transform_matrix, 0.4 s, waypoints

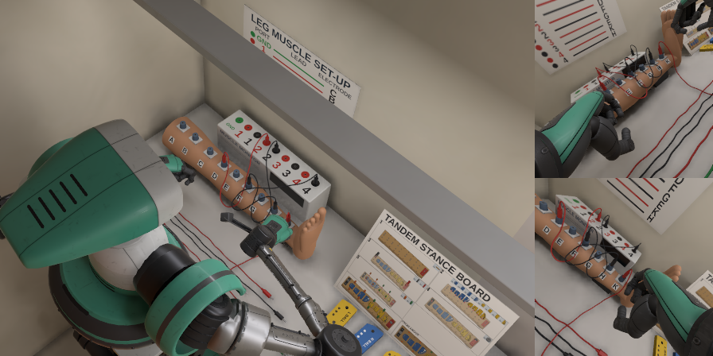R 378 -53 988, 5 10 -99, 98 20 7, 11, tips 17 28 106, 17 66 107, 6 43 74, -10 40 66, -21 39 59. L 332 263 938, 14 -32 -94, -91 32 -24, 12, tips 18 -28 107, 18 -66 108, 7 -44 74, -10 -40 66, -22 -39 60. Base. Camera -256 -584 2420, 44 38 -81, 71 -70 6
right matrix: -0.201 0.979 0.046 0.378 0.975 0.195 0.102 -0.053 0.091 0.065 -0.994 0.988; gripper: 0.011; thumb: 0.017 0.028 0.106; index: 0.017 0.066 0.107; middle: 0.006 0.043 0.074; ring: -0.010 0.040 0.066; little: -0.021 0.039 0.059
left matrix: -0.381 -0.914 0.137 0.332 -0.891 0.324 -0.319 0.263 0.247 -0.244 -0.938 0.938; gripper: 0.012; thumb: 0.018 -0.028 0.107; index: 0.018 -0.066 0.108; middle: 0.007 -0.044 0.074; ring: -0.010 -0.040 0.066; little: -0.022 -0.039 0.060
base: 0.000 0.000 0.000

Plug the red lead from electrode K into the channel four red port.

right matrix: -0.098 0.995 0.007 0.244 0.982 0.095 0.164 -0.126 0.162 0.023 -0.986 0.916; little: -0.021 0.039 0.058
left matrix: -0.381 -0.914 0.137 0.332 -0.891 0.324 -0.318 0.263 0.247 -0.244 -0.938 0.937; thumb: 0.017 -0.028 0.107; little: -0.021 -0.039 0.060
